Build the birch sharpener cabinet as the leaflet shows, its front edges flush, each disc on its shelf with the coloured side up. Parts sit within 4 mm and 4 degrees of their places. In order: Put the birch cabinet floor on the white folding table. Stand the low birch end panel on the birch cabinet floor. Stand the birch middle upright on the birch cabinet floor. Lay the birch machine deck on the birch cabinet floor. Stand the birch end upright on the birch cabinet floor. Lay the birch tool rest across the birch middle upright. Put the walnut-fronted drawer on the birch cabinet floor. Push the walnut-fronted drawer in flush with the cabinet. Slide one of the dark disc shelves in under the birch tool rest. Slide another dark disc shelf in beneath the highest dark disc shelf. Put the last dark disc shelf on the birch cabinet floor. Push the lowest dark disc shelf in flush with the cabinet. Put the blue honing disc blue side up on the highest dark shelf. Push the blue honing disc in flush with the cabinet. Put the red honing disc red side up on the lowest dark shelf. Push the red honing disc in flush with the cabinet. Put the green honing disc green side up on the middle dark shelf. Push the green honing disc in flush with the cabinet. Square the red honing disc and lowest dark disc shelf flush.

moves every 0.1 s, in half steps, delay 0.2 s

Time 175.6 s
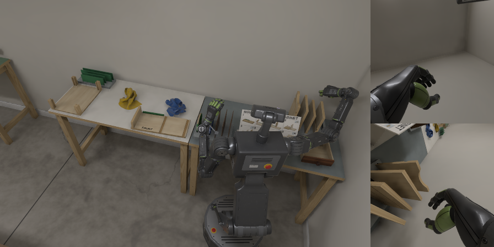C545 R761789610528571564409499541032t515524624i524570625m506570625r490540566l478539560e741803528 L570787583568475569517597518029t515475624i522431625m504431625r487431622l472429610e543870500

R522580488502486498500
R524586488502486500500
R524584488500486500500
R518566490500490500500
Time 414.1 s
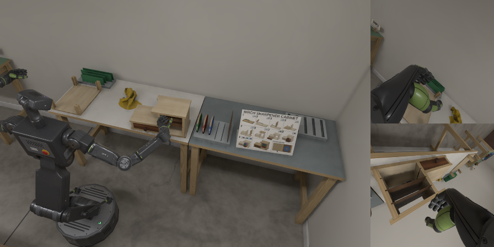C545 R478815569544501590421548538024t515527624i521566625m504566626r488567621l472569609e414822483 L217766634585526546547500412060t515490624i521415626m504416626r487415622l472413609e165818554

R499516464503490536500
R501522456503492536500
R503524454503494532500
R503520460503496526500
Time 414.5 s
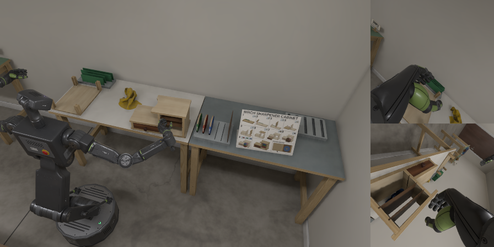C545 R477818563534511593408524531024t515527624i521566625m504566626r488567621l472569609e416818484 L217766634585526546547500412060t515490624i521415626m504416626r487415622l472413609e165818554

R503514470502498518500
R502506486
R500500496500500502500
R498498500
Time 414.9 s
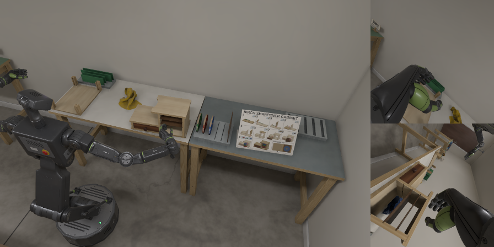C545 R478823554528515595404505528024t515527624i521566625m504566626r488567621l472569609e417816486 L217766634585526546547500412060t515490624i521415626m504416626r487415622l472413609e165818554

hold
hold
B501496500
B502490500
B503484500
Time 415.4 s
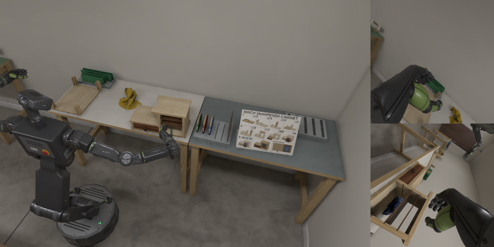C545 R478823553528515595404504528024t515527624i521566625m504566626r488567621l472569609e417816486 L217766634585526546547500412060t515490624i521415626m504416626r487415622l472413609e165818554

B504477501
B506470501
B507464501
B508459500
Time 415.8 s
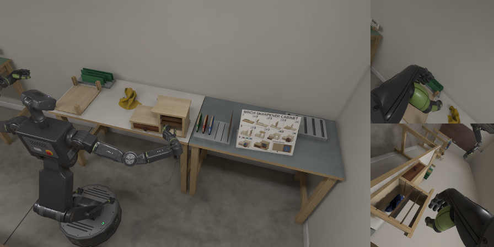C545 R485823553528515595404504528024t515527624i521566625m504566626r488567621l472569609e424816485 L224766633585526546547500412060t515490624i521415626m504416626r487415622l472413609e172818554

B509454501
B511450501
B511446501
B511443501
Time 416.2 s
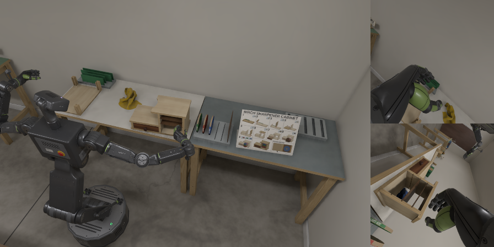C545 R505823552528515595404504527024t515527624i521566625m504566626r488567621l472569609e442816484 L244766631585526546548500412060t515490624i521415626m504416626r487415622l472413609e190818552

B512441501
B513439501
B513438501
B512437501
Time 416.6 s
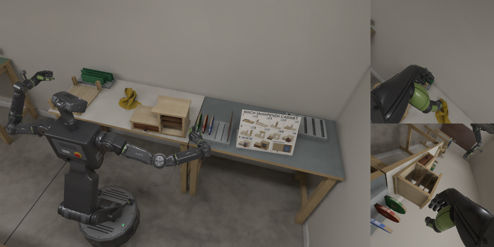C545 R531823550527515595404504527024t515527624i521566625m504566626r488567621l472569609e467816482 L270766629585526546548500412060t515490624i521415626m504416626r487415622l472413609e215818549

B512438501
B512438501
R498498500 B512441501
B512444501
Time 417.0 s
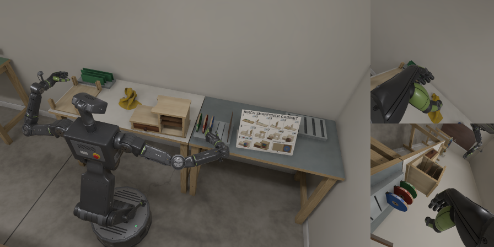C545 R562823548527515595404504527024t515527624i521566625m504566626r488567621l472569609e502816480 L301766626585526547548500412060t515490624i521415626m504416626r487415622l472413609e250818546

B511448501
B510451501
B509456501
B507461501
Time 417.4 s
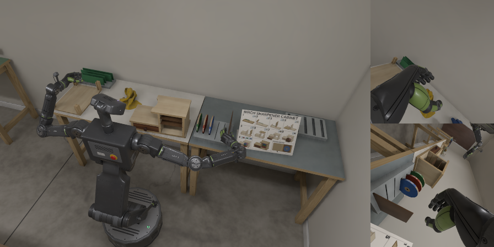C545 R584823548527515595404504527024t515527624i521566625m504566626r488567621l472569609e521816479 L322766625584526547548500413060t515490624i521415626m504416626r487415622l472413609e268818545

B506466501
B505473501
B504479500
B503486500
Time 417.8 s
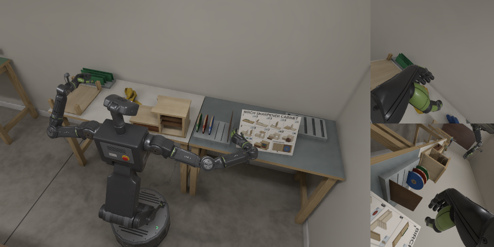C545 R601823547526515595404503526024t515527624i521566625m504566626r488567621l472569609e539816478 L339766623584526547549500413060t515490624i521415626m504416626r487415622l472413609e286818543

B502493500
hold
hold
hold
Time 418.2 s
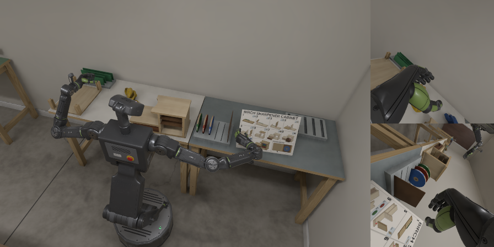C545 R606823547526515595404503526024t515527624i521566625m504566626r488567621l472569609e546816478 L344766623584526547549500413060t515490624i521415626m504416626r487415622l472413609e293818542

hold
hold
hold
hold
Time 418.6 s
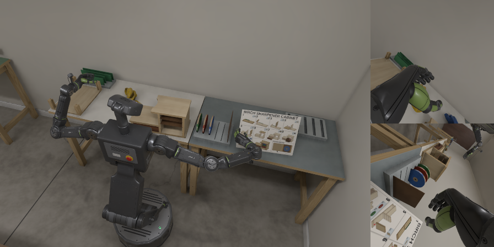C545 R605823547526515595404504526024t515527624i521566625m504566626r488567621l472569609e546816478 L343766623584526547549500413060t515490624i521415626m504416626r487415622l472413609e293818542

hold
hold
R490510506
R482526514496500502500
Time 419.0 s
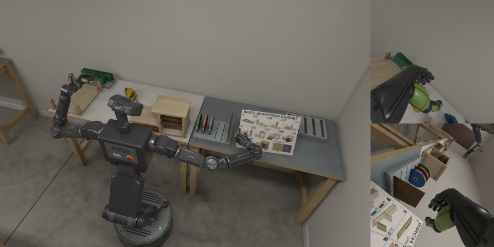C545 R605823547527515595404504526024t515527624i521566625m504566626r488567621l472569609e546816478 L344766623584526547549500413060t515490624i521415626m504416626r487415622l472413609e293818543

R470542519490500504500
R458548523486498506500
R448556523480498510500
R444556523476498512500
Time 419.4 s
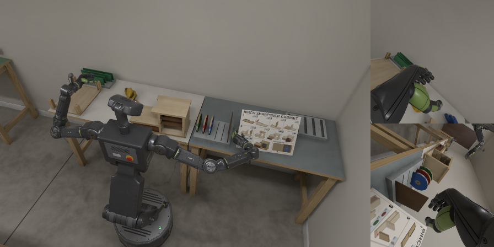C545 R601830550526520594403503526024t515527624i521566625m504566626r488567621l472569609e544821476 L344766623584526547549500413060t515490624i521415626m504416626r487415622l472413609e293818542

R446550525476498512500
R451544527478498512500
R463530527484498510500
R478518524490498506500
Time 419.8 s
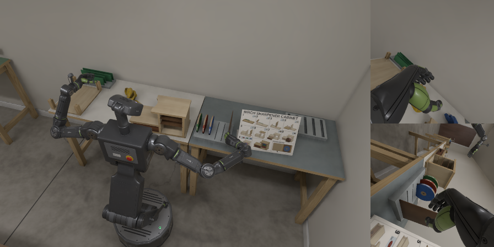C545 R589843555522539590403498524024t515527624i521566625m504566626r488567621l472569609e540827472 L343766623584526547549500413060t515490624i521415626m504416626r487415622l472413609e293818542

R490508514494498502500
R496500504
hold
hold
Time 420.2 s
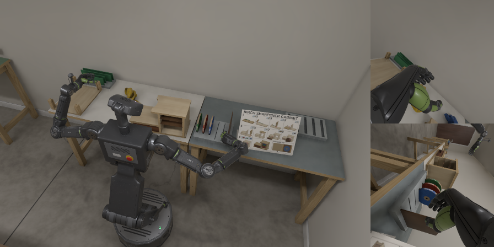C545 R585847559519546587403496523024t515527624i521566625m504566626r488567621l472569609e540827472 L343766623584526547549500413060t515490624i521415626m504416626r487415622l472413609e293818542

R504502516
R509508534500500498500
R513510542
R513514544500500498500
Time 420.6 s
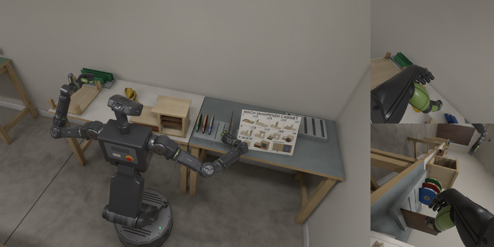C545 R585848562519546587403496523024t515527624i521566625m504566626r488567621l472569609e540827473 L343766623584526547549500413060t515490624i521415626m504416626r487415622l472413609e293818543

R513514544
R511514540
R509514536
R509512530
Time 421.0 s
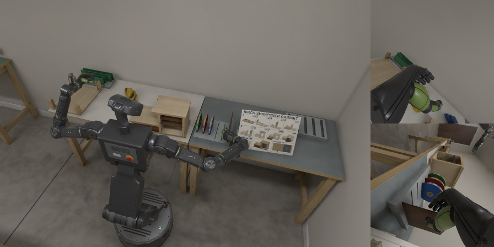C545 R588851571519546587403498523024t515527624i521566625m504566626r488567621l472569609e543826482 L343766623584526547549500413060t515490624i521415626m504416626r487415622l472413609e293818543

R504504518
hold
hold
hold
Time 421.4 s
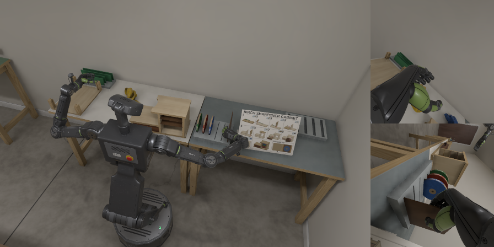C545 R590853577520546587403498523024t515527624i521566625m504566626r488567621l472569609e544826490 L344766623584526547549500413060t515490624i521415626m504416626r487415622l472413609e293818543

R500498498t500504500i500495500m500494499r500495500l500495500
hold
Ri500495500m500495500l500495500
Rt500503500i500495500m500496500r500495500l500495500
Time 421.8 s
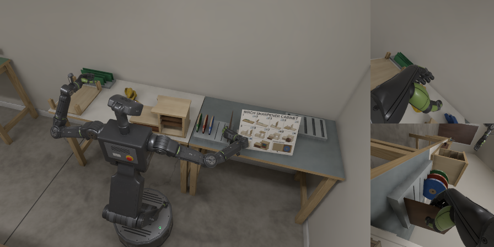C545 R590853577520546587403498523019t515529624i521564625m504563625r488565621l472566609e544826490 L343766623584526547549500413060t515490624i521415626m504416626r487415622l472413609e293818542

Rt500503500i500495500m500496500l500495500
Ri500495500m500495500r500495500l500495500
Rt500503500i500495500m500495500r500495500l500495500
Rt500503500i500495500m500495500r500495500l500495500
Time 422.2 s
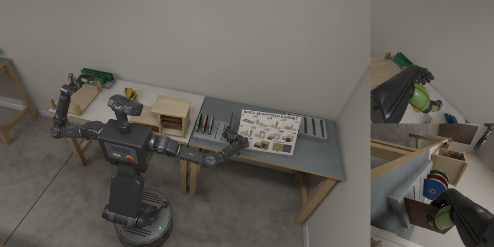C545 R590853577520546587403498523009t515533624i521557626m504557625r488558621l472559609e544826490 L343766623584526547549500413060t515490624i521415626m504416626r487415622l472413609e293818542

Rt500503501i500495500m500495500r500495500l500495500
Rt500504500r500496500
Rt500505498i500496498m500499499r500493500l500494500
Rt502519492i499490495m501496497
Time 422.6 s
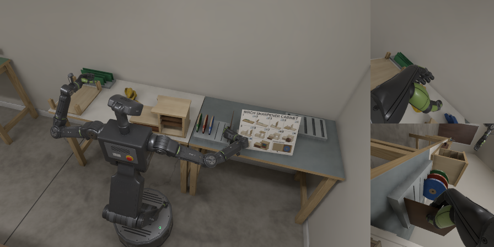C545 R590853577520546587403498523002t515535625i521552626m504552626r488553622l472554609e544826490 L343766623584526547549500413060t515490624i521415626m504416626r487415622l472413609e293818542

Rt504531485i498484492m501493496r501495498
Rt504535482i498484492m501492496r501494497l501498499
Ri497483492l501498499
hold
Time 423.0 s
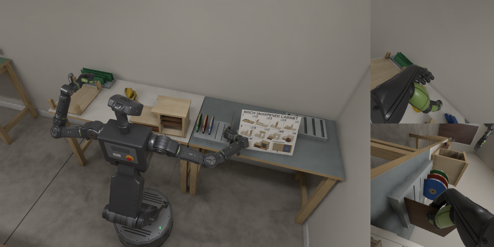C545 R590853577520546587403498523000t516537624i523550625m504550624r487550622l472550610e544826490 L344766623584526547549500413060t515490624i521415626m504416626r487415622l472413609e293818542

hold
Rr502494497l501498499
hold
R498494500
R498480498
R498462498
R498452498502498498500
R496454498500494494500
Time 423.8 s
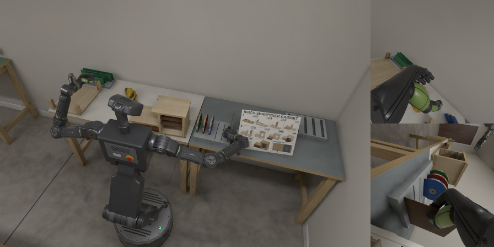C545 R590852577520546587403498523000t516537624i522550625m505550624r488550622l472550609e544825490 L344766623584526547549500413060t515490624i521415626m504416626r487415622l472413609e293818542

R498470500498490490500
R500486498498488486500
R498486488498488486500i497480490r500496498e504492502
R494472476498490488500
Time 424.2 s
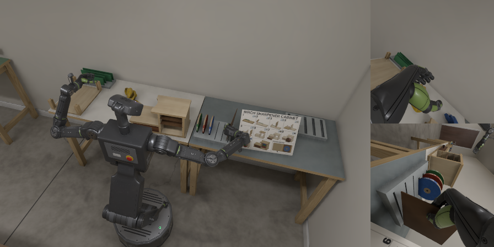C545 R590844577518546587402503519000t516538623i522552626m505550624r488548621l473548609e546821490 L343766623584526547549500413060t515490624i521415626m504416626r487415622l472413609e293818542

R487450456498494494500
R479436440
R475438430
R475448426
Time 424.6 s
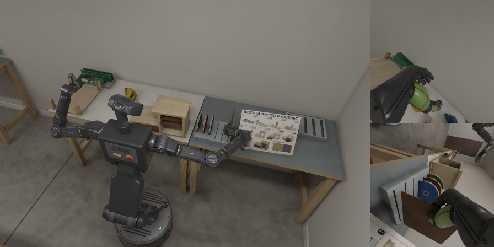C545 R589838572515546587401511512000t516538623i522551626m505550624r487548621l473548609e547818485 L344766623584526547549500413060t515490624i521415626m504416626r487415622l472413609e293818543

R474464418
R472480407500500498500
R472490401r501495498
R472494405
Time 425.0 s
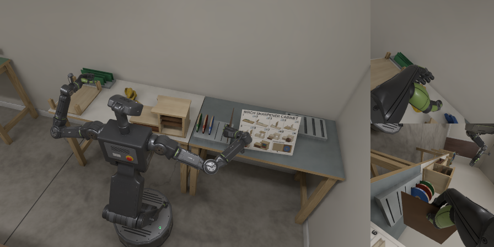C545 R583827555515546587401511511000t516538623i522551626m505550624r487548621l473548609e543819472 L343766623584526547549500413060t515490624i521415626m504416626r487415622l472413609e293818542

R477496424e471520459
R483498448e479500460
R489500472r502494497e487496474
R496500490
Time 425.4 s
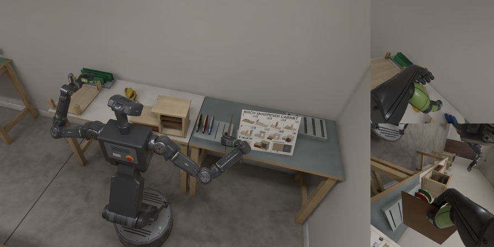C545 R578826536515546587401512511000t516538623i522551626m505550624r487548622l473548608e536827462 L343766623584526547549500413060t515490624i521415626m504416626r487415622l472413609e293818543

R500500500
hold
Rr501496498
hold
